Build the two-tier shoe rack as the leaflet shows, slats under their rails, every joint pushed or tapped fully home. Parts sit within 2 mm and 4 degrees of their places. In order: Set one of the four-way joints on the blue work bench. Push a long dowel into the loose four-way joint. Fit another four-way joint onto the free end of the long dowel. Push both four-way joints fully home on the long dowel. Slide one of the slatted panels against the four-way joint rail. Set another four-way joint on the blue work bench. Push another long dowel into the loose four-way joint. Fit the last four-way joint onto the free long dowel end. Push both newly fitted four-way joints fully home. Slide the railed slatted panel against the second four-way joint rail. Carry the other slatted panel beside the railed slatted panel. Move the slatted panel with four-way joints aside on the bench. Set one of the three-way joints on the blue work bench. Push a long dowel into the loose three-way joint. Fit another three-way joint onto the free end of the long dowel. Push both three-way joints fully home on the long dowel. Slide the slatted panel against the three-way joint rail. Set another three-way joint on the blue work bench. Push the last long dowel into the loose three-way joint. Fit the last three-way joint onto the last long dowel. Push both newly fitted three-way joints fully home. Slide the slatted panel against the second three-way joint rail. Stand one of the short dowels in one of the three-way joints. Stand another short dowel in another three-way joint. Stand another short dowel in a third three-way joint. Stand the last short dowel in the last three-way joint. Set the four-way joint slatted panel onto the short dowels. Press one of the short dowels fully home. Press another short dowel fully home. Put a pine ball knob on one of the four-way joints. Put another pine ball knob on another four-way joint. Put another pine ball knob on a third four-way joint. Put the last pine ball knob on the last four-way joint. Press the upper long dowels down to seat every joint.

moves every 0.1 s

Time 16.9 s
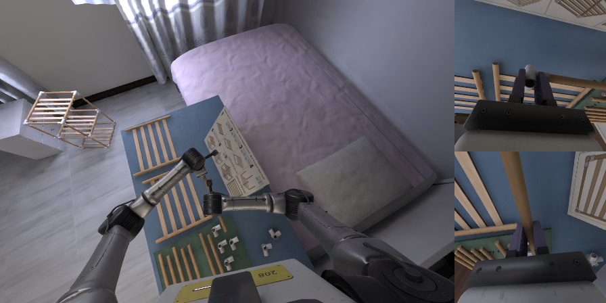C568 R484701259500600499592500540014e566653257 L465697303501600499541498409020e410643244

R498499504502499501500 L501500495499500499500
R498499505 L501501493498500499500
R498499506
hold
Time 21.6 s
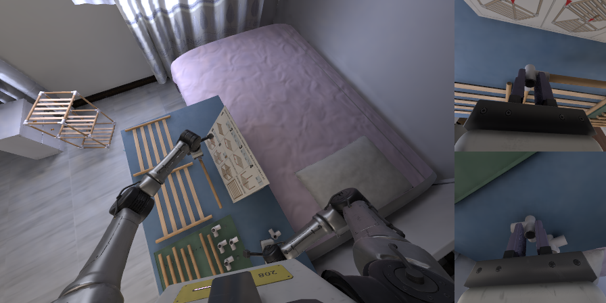C568 R542712211501600500484500599019e607641254 L459701328501600499541499409020e419637259

R498472501500502501500
R492468505502513502500e506498498
R484473510504526503500e503503491
R477484514506538505500e501508482
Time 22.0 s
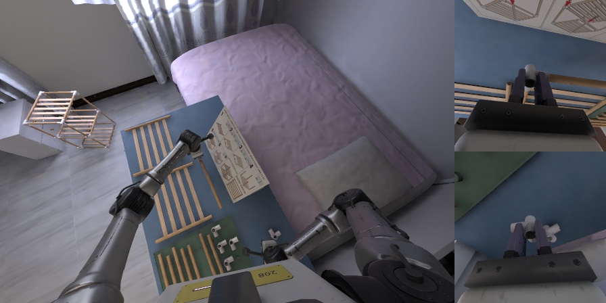C568 R539700213498600503503497600019e609640252 L459701328501600499541499409020e419637259

R474493516506545507500e498511475
R473500517506547508500e496513472 L500500500
R472502517506548510500e494513471
R472503517505547512500e492513471
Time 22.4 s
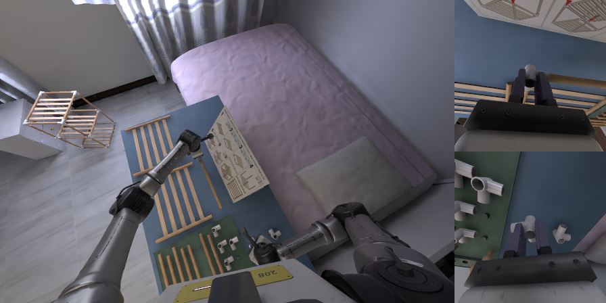C568 R528699220493599515566493575019e607646241 L459701328501600499541499409020e419637259

R473503517504547513500e491513471
R473503517503547515500e490512470
R472503517503547516500e488511469
R472503517502546518500e486511468
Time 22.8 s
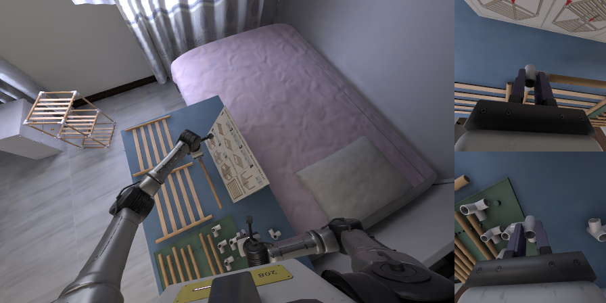C568 R516700228488595527599509514019e602651228 L459701328501600499541499409020e419637259

R472503517502545519500e485510468
R473503517501544521500e483509468
R473504517500544522500e481508468
R474506517499543523500e480507468
